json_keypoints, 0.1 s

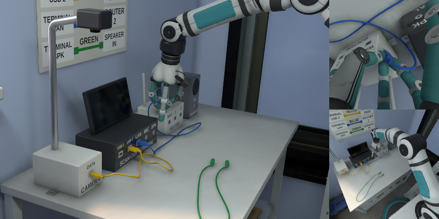R 771 -34 966, 15 -9 -98, 98 16 14, 6, tips 0 -10 146, 90 -29 145, 9 12 147, -5 5 144, -89 -29 145. Camera 127 1145 1376, 45 -84 -30, -87 -49 5
{"arm": {"points": [752.3, -22.4, 1083.7, 758.3, -35.6, 963.8, 783.3, -31.5, 967.4], "thumb": [0.0, -9.9, 145.6], "index": [89.6, -29.3, 145.4], "middle": [8.8, 12.2, 146.9], "ring": [-5.1, 5.4, 143.8], "little": [-88.9, -28.8, 145.1]}}

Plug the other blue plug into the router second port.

{"arm": {"points": [752.4, -22.5, 1083.6, 761.1, -35.2, 964.2, 780.7, -32.0, 966.9], "thumb": [0.0, -4.9, 143.6], "index": [92.6, -30.2, 143.4], "middle": [4.8, 7.1, 143.7], "ring": [-4.1, 5.4, 143.7], "little": [-91.9, -29.8, 143.1]}}
